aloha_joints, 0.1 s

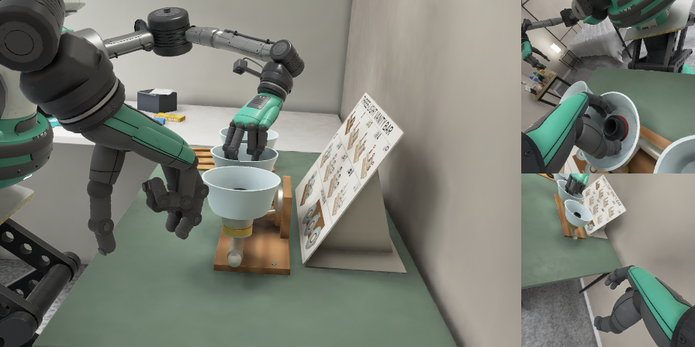R joints 111 100 -73 104 116 -84 -35, 425 -441 233, 1 -1 -100, 74 67 0, 62, tips 14 8 124, 23 85 125, 6 85 126, -10 40 66, -22 39 60. L joints 126 41 -112 85 144 -81 -87, 503 119 143, -1 1 -100, 54 84 0, 53, tips 15 -12 125, 24 -81 125, 6 -81 125, -10 -41 64, -22 -40 58. Torso joints 155. Base. Camera 534 -945 457, 0 95 -30, 100 2 6
[2.191, 0.708, -1.951, 1.490, 2.511, -1.413, -1.514, 0.56, 0.015, -0.012, 0.125, 0.024, -0.081, 0.125, 0.006, -0.081, 0.125, -0.010, -0.041, 0.064, -0.022, -0.040, 0.058, 1.943, 1.746, -1.268, 1.808, 2.025, -1.458, -0.604, 0.64, 0.014, 0.008, 0.124, 0.023, 0.085, 0.125, 0.006, 0.085, 0.126, -0.010, 0.040, 0.066, -0.022, 0.039, 0.060, 0.155, 0.000, 0.000, 0.000]

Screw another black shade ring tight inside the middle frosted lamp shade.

[2.278, 0.871, -2.012, 1.722, 2.402, -1.085, -1.055, 0.56, 0.016, -0.012, 0.125, 0.024, -0.081, 0.125, 0.006, -0.080, 0.125, -0.010, -0.041, 0.066, -0.022, -0.040, 0.059, 1.940, 1.746, -1.273, 1.807, 2.024, -1.454, -0.607, 0.64, 0.015, 0.008, 0.124, 0.023, 0.085, 0.125, 0.006, 0.085, 0.126, -0.010, 0.041, 0.065, -0.021, 0.039, 0.060, 0.156, 0.000, 0.000, 0.000]
